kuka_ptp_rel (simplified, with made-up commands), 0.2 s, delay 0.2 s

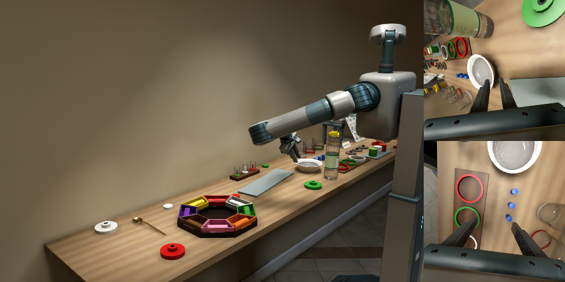R joints 62 64 -78 124 -107 86 -30, 464 -340 122, 0 0 -100, 100 0 0, 95. L joints 63 40 -89 115 76 -47 71, 494 12 102, 0 -62 -79, -1 79 -62, 24. Torso joints 857. Base. Camera -639 1829 764, 68 -68 -26, -71 -71 -1

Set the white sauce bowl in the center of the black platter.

L: PTP_REL {A1 -0.87, A2 -1.37, A3 -0.29, A4 -1.04, A5 -1.37, A6 0.38, A7 0.58}
